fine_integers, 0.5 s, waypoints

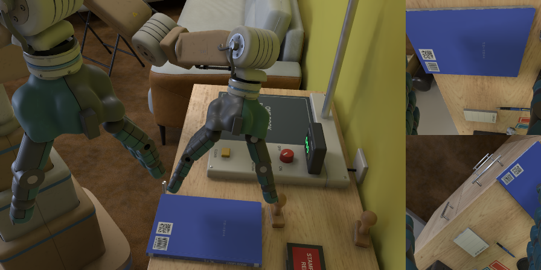R 655 34 289, 0 0 -100, 0 100 0, 156, tips 0 -96 181, 43 93 184, 14 93 184, -14 93 184, -43 93 184. L 680 284 134, 17 -36 -92, 74 66 -12, 156, tips 0 96 181, 43 -93 183, 14 -93 183, -14 -93 183, -43 -93 183. Camera 1063 -74 681, -61 48 -63, 62 78 0
65486,3393,28866,-12,-31402,45,15640,0,-9582,18063,4273,9285,18368,1425,9285,18368,-1424,9285,18368,-4273,9285,18368,67958,28363,13357,11176,25816,-3812,15640,0,9647,18058,4273,-9335,18345,1424,-9335,18345,-1425,-9335,18345,-4273,-9335,18345

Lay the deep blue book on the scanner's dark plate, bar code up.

65455,3368,28909,-18,-31390,36,15640,0,-9581,18064,4273,9284,18368,1425,9284,18368,-1424,9285,18368,-4273,9285,18368,73728,25524,9627,7807,26579,-4694,15640,0,9649,18079,4273,-9336,18344,1424,-9336,18344,-1424,-9336,18344,-4273,-9336,18344
